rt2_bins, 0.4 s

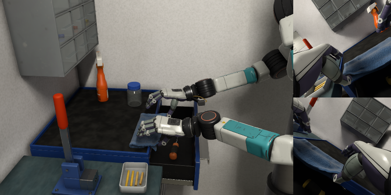R 475 234 198, 32 54 -78, 56 55 61, 70, tips 15 6 122, 21 90 122, 4 90 123, -13 91 119, -28 91 103. L 364 375 198, 55 29 -79, -61 -51 -61, 70, tips 15 -5 122, 21 -90 123, 4 -90 123, -13 -91 120, -28 -90 104. Camera -232 933 765, 66 -60 -45, -68 -73 -2

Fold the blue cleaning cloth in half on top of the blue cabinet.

0 132 133 131 124 131 129 63 128 128 128 128 128 128 128 128 128 128 128 128 128 128 128 132 129 131 124 131 128 62 128 128 128 128 128 128 128 128 128 128 128 128 128 128 128
